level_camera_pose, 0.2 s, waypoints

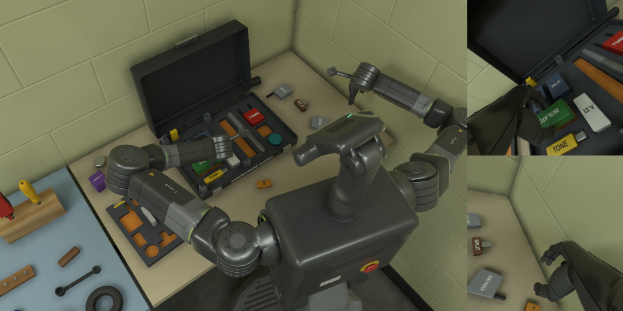R 418 1125 1033, 1 100 -1, 33 0 94, 44, tips 15 17 124, 24 76 125, 7 76 125, -10 40 66, -21 39 59. L -90 1196 816, -1 100 0, 59 1 -81, 35, tips 15 -20 124, 24 -70 125, 6 -70 126, -10 -42 56, -22 -42 51. Base. Camera 1268, 0 82 57, 100 0 0
R604781508501600499533500594044t500500500i500500500m500500500r500500500l500500500 L478799454499600500559501419035t500500500i500500500m500500500r500500500l500500500 B500500500

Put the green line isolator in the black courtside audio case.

R604781508501600499533500594043 L478799454499600500558501419020t501479495i499509497m500512496r500500501l501501501
